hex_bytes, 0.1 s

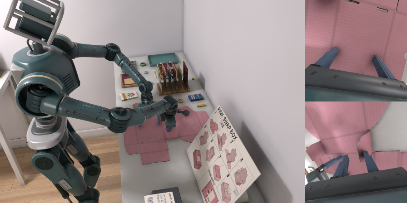R 29 957 1177, -5 93 36, 14 36 -92, 40. L -74 1010 1270, 4 94 -35, -99 0 -13, 95. Base. Camera 1027, -3 56 83, 100 6 0

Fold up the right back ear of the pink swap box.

80B7DC86681C8077FBA25800800800800800800228800800800
